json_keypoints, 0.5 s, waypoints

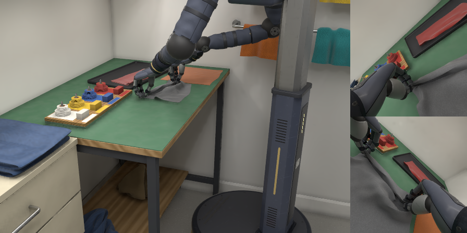R 456 -84 22, 13 4 -99, 95 27 13, 0, tips 14 37 126, 21 51 126, 4 50 127, -13 47 122, -28 49 109. L 473 137 21, 9 1 -100, -99 -11 -9, 0, tips 15 -43 122, 21 -56 125, 4 -54 124, -13 -53 122, -28 -54 109. Base. Camera -512 1481 596, 49 -79 -38, -85 -53 0
{"right": {"points": [440.6, -88.4, 140.5, 446.6, -86.7, 20.2, 465.7, -81.4, 22.9], "thumb": [13.5, 37.3, 125.7], "index": [21.3, 50.7, 125.8], "middle": [3.9, 50.1, 126.5], "ring": [-12.5, 46.5, 122.0], "little": [-27.8, 48.9, 109.4]}, "left": {"points": [462.6, 136.2, 140.4, 463.0, 135.8, 20.0, 482.8, 137.9, 21.7], "thumb": [15.4, -42.9, 122.5], "index": [20.9, -56.4, 124.6], "middle": [3.7, -54.4, 123.5], "ring": [-12.8, -52.6, 122.0], "little": [-27.9, -54.3, 109.3]}, "base": [0.0, 0.0, 0.000]}

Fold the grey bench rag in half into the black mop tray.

{"right": {"points": [442.6, -87.3, 138.6, 435.1, -89.2, 18.5, 454.4, -83.8, 18.8], "thumb": [16.8, 58.1, 118.3], "index": [20.1, 39.1, 121.1], "middle": [4.6, 43.0, 123.4], "ring": [-12.5, 47.4, 122.1], "little": [-27.7, 49.7, 109.4]}, "left": {"points": [464.4, 134.8, 137.8, 455.2, 134.0, 17.7, 475.0, 136.9, 17.8], "thumb": [16.0, -50.1, 119.8], "index": [20.0, -50.6, 122.6], "middle": [3.8, -53.3, 123.1], "little": [-27.0, -54.7, 109.3]}}
